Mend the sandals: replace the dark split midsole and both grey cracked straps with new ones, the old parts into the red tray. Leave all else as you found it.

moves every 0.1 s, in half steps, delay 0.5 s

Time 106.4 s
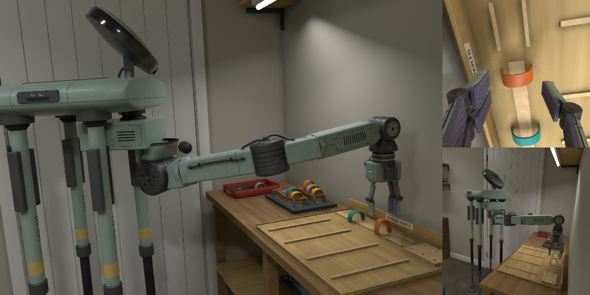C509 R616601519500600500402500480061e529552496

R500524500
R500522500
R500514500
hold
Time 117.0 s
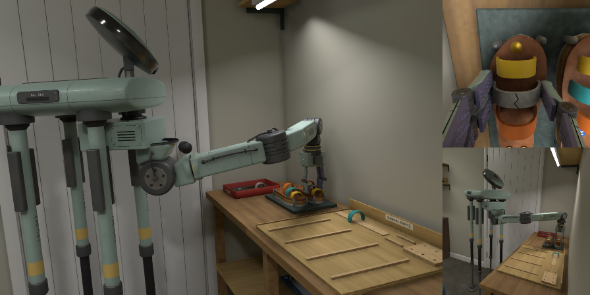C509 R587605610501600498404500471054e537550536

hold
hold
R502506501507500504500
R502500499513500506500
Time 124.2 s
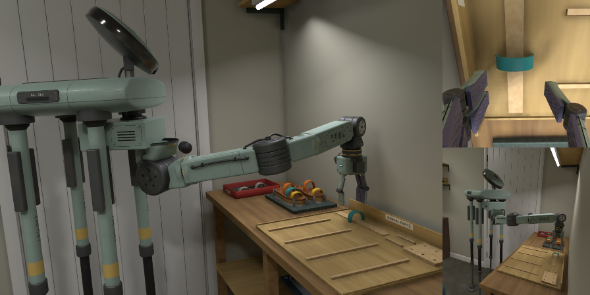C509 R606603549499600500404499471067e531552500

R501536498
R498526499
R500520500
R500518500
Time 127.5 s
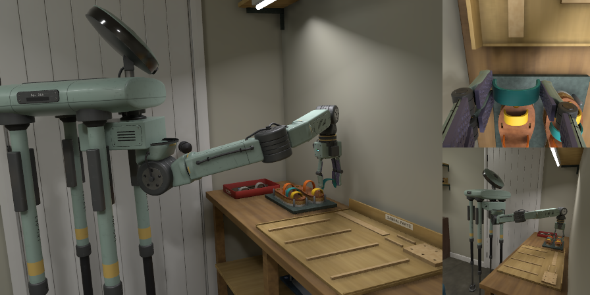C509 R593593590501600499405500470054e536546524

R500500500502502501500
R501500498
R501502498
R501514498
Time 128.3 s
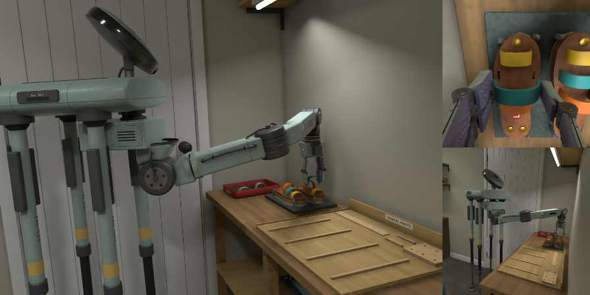C509 R587596611500600500404500471054e537547536

R501516498
R500512500
R500510500
R500512500
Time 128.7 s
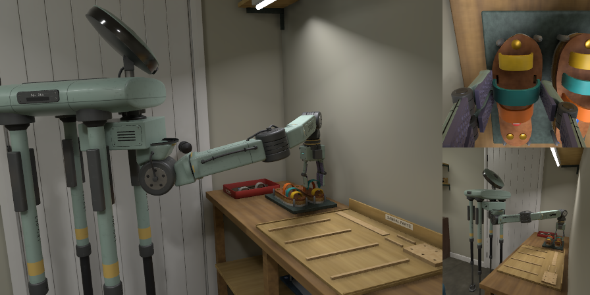C509 R587601611500600500404500471054e537550535

R500512500
R500518500
R500524500
R500530500
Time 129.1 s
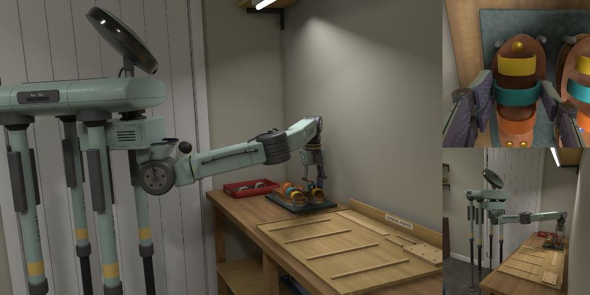C509 R587604610500600500405500470054e538551535

R500534500
R500534500
hold
hold
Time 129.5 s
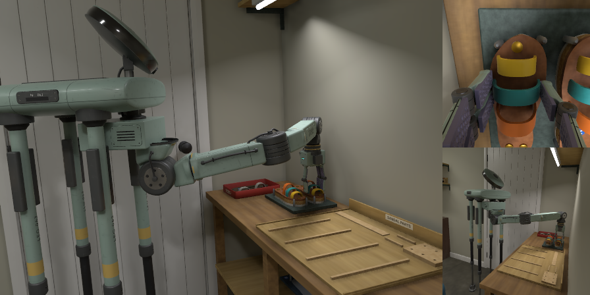C509 R587604610501600501405501470054e538551534

R501526498
R501516498
R501508498
R501500498500500500512
hold
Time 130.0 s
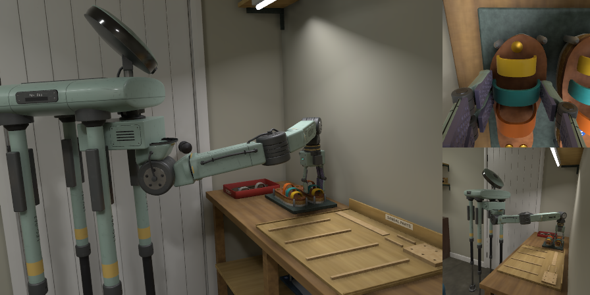C509 R587605610501600501405501470054e538552534

hold
R500498500
hold
hold
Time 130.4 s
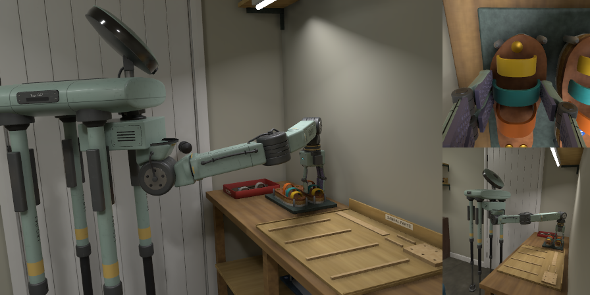C509 R587605610501600501405501470055e538551534

hold
R498456501
R493412504500500500513
R474402518
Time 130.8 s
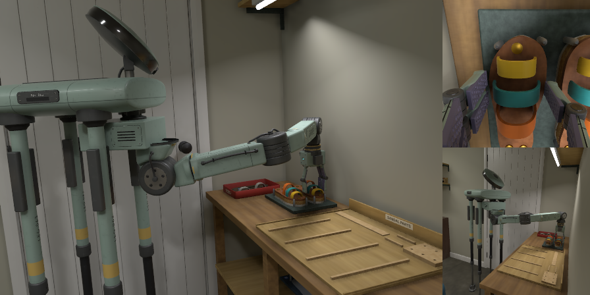C509 R587605610501600501405501470067e538551534

R453416535
R436442547498500501500
R428460551
R454480533499500502500
R482494512
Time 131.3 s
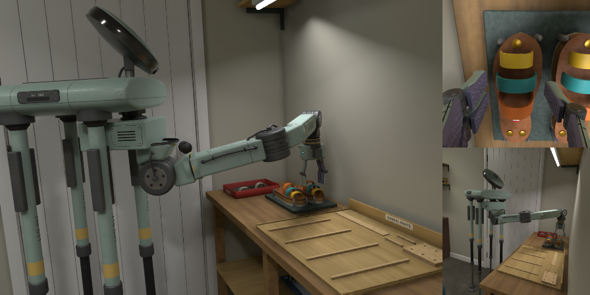C509 R586592611501600501405501470070e536544536

hold
hold
hold
hold
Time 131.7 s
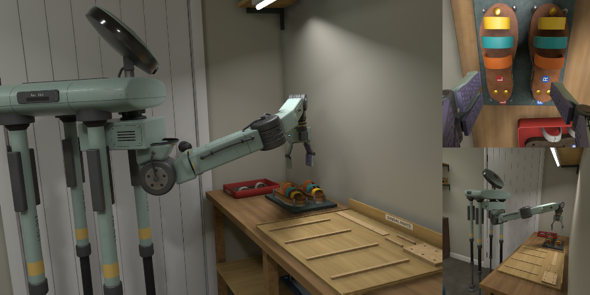C509 R572580621501600500405501470079e534538541

hold
R502502499
hold
hold
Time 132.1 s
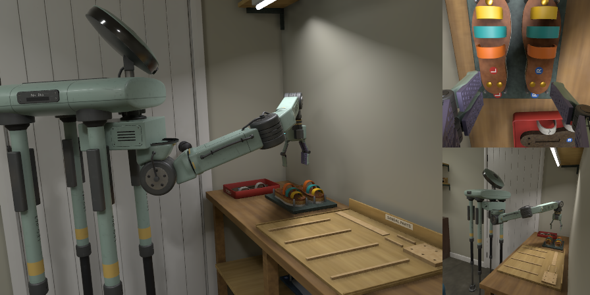C509 R571580621500600500405500470079e534539541

hold
hold
hold
hold
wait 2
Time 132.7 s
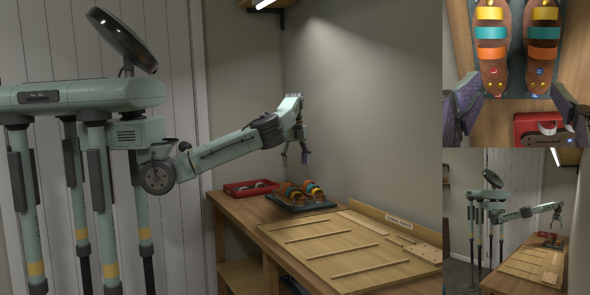C509 R572580621500600500405500470080e534539541

hold
hold
hold
hold
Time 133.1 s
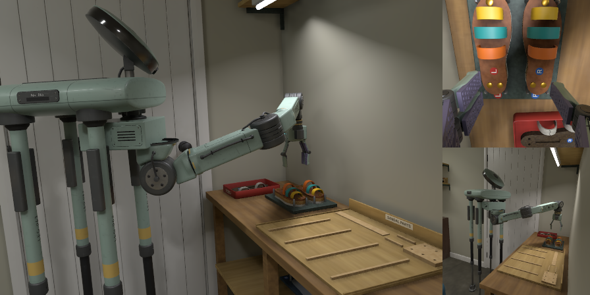C509 R572580621500600500405500470080e534539541

hold
hold
hold
hold
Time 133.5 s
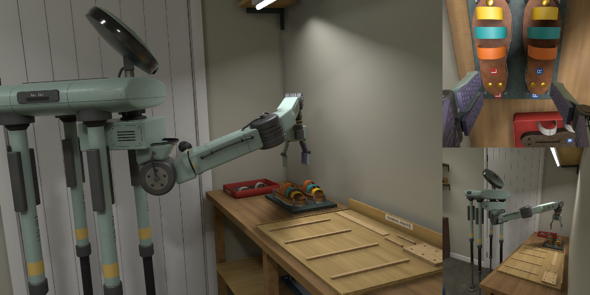C509 R572580621500600500405500470080e534539541

done
